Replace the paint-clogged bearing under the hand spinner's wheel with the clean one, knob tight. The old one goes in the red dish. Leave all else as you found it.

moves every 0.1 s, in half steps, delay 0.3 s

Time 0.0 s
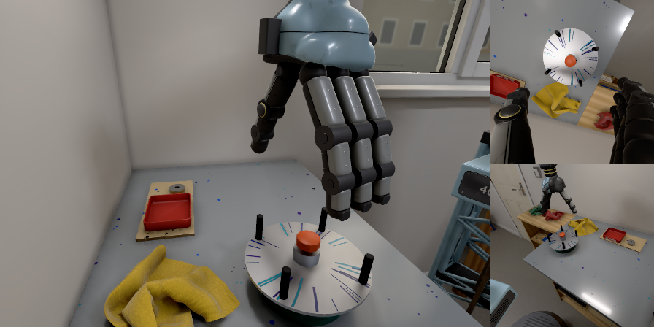C522 R517532325500600500551500414152t500408676i530590678m500590678r470590678e611408365

hold
Ri500503499r500503499
Ri500513494r500513494
Ri500520490r500520490
Ri500528482r500528482
Ri500522485r500522485
Ri500515489r500515489
Ri500507494r500507494
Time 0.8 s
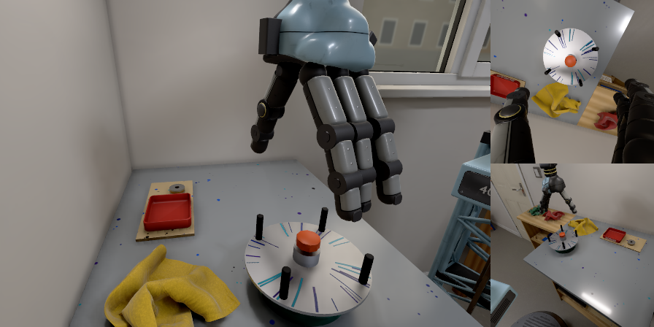C522 R517532325500600500551500414152t500408676i530605671m500590678r470605671e611408365

hold
hold
R504492502500512500500t500504500m500497500
R508480507500532500500t500507500m500493500
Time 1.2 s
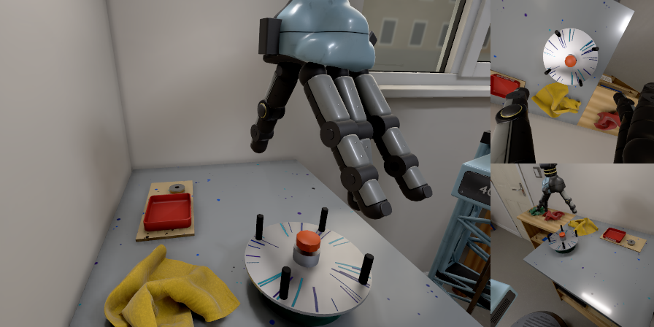C522 R517532325500600500551500414152t500407676i530623659m500590678r470623659e611408365

R521484518500554500500t500510500m500490500
R534506531500574500500t500511500m500490500
R538536533500586500500t500510499m500490499
R530554528500590500500t500508499m500490499
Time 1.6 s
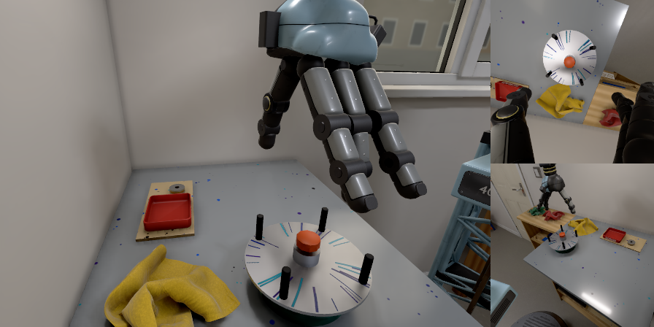C522 R518530326500600500537500407149t500413676i530621660m500585679r470621660e613407364

R521566518500590500500t500506499m500489499
R513570511500590500500t500506500m500489500
R508568507500586500500t500507500m500489500
R504560504500576500500t500508500m500489500
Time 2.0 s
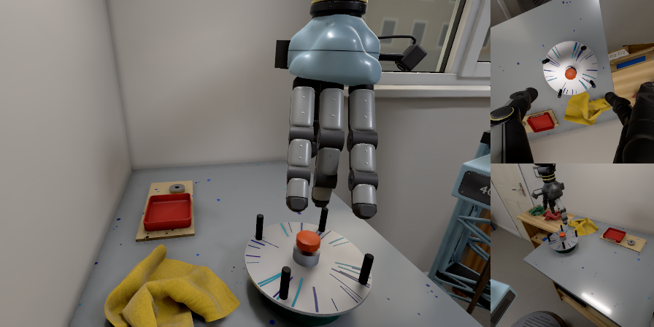C522 R525537332500600500478500402124t500424676i530621661m500571678r470621661e618405363

R502550502500564500500t500508500m500489500
R502534502500542500500t500509500m500489500
R500518500500522500500t500509500m500488500
R500506500500508500500t500509500m500488500
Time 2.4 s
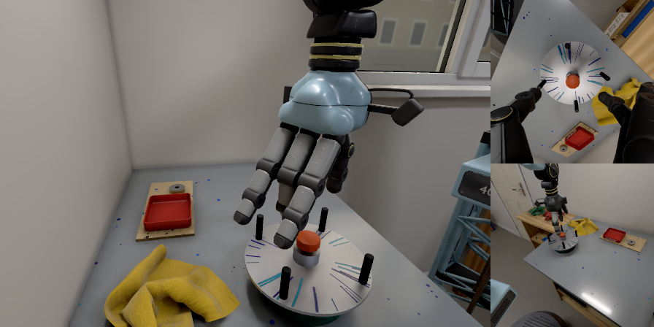C522 R526552334500600500425500434101t500432676i530621661m500557678r470621661e611408360

Rt500509500m500495500
Rt500509500m500495500
Rt500509500m500496500
Rt500509500
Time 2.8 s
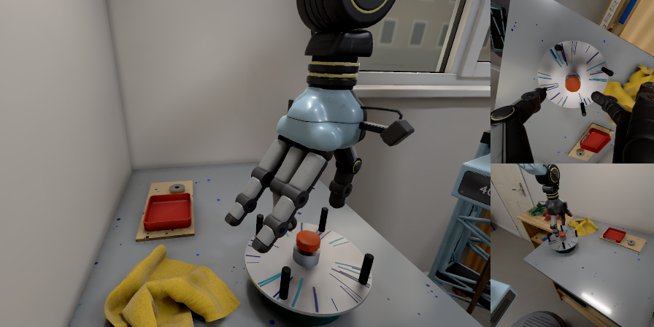C522 R526554334501600500418501442081t500441676i530621661m500545678r470621661e610409359

Rt500510500
Rt500505500i500503497m500491499r500503497
Rt500516497i500500499m500474494r500500499
Rt500501500i500504496m500501501r500504496
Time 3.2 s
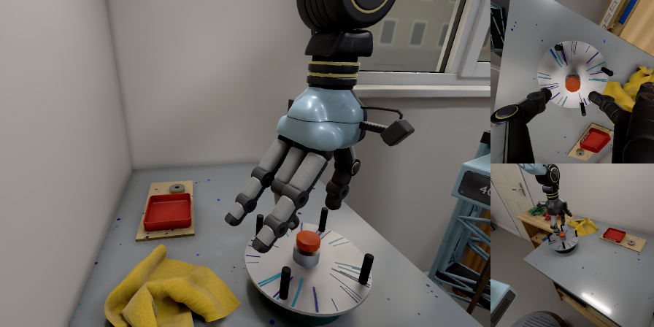C522 R526554334500600500418500442067t500450676i530621661m500541678r470621661e610408359

R500500500500512500500t500503500i500505496m500507502r500505496
R500500500500530500500t500497501i500509492m500515503r500509492
R500500500500554500500i500505496r500505496
R500500500500574500500i500504496r500504496
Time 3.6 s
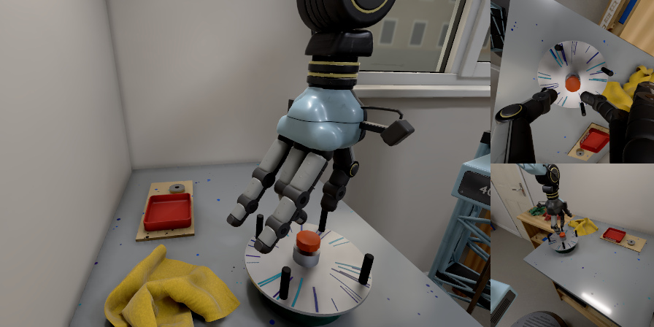C522 R526554334500600500417501444052t500459675i530619662m500533678r470619662e610408359

R500500500500588500500i500501499r500501499
R500500500500592500500i500501499r500501499
R502500500500594500500
R502500500500594500500
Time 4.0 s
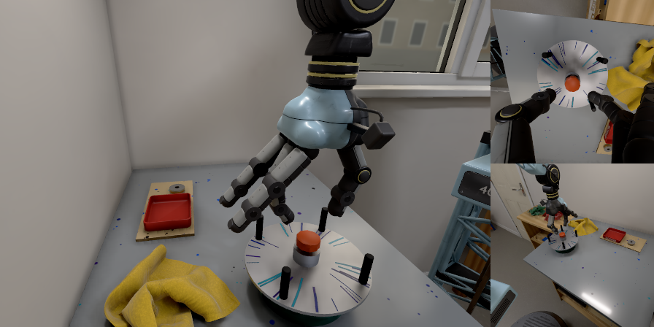C522 R526554334501600500401501489059t500458676i530624657m500540678r470624657e610408356

R500500500500594500500
R500500500500594500500
R500500500500594500500
R500500500500594500500
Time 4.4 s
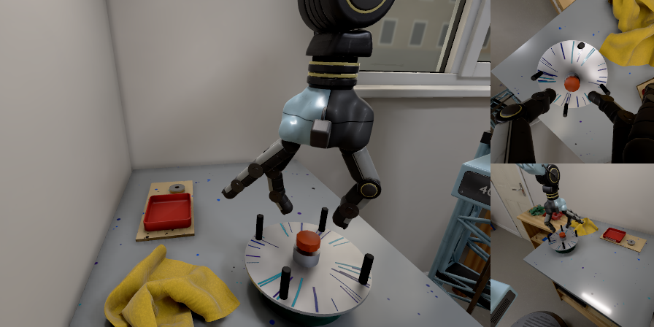C522 R526554334500600500415500553059t500458676i530625657m500540678r470625657e611408352

R500500498500594500500
R500500498500594500500
R500500500500592500500
R500500500500586500500
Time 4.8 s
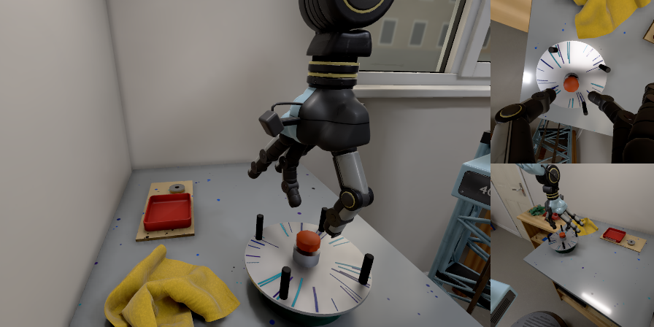C522 R526554334500600500459500591059t500458676i530625657m500540678r470625657e612408350

R500500500500572500500
R500498500500550500500
R500498500500530500500
hold
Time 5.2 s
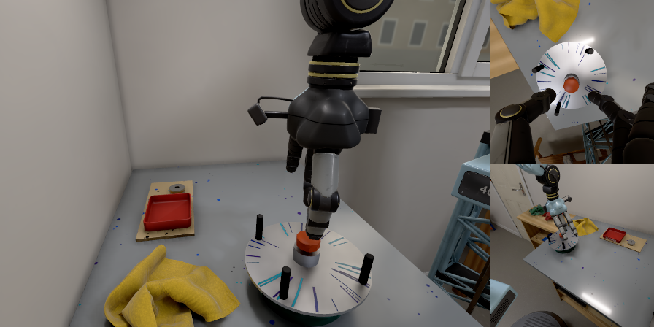C522 R526554334500600500526500597059t500458676i530625657m500540678r470625657e613409345

R500500500500504500500
hold
hold
R500512500t500502500m500497500e490504503
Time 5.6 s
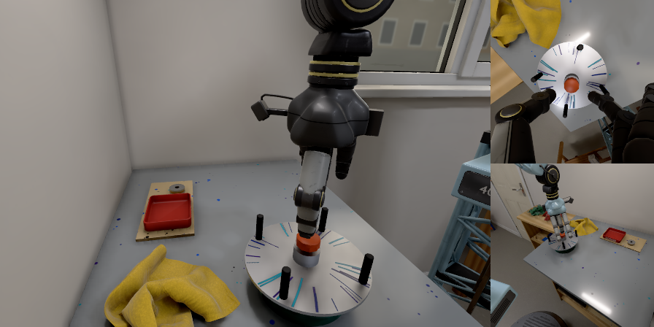C522 R526554334500600500539500592059t500458676i530625657m500540678r470625657e614409344

R500526498t500505500m500495500
R500542498m500495500
R502546496t500505500m500495500
R502544498t500505500m500495500
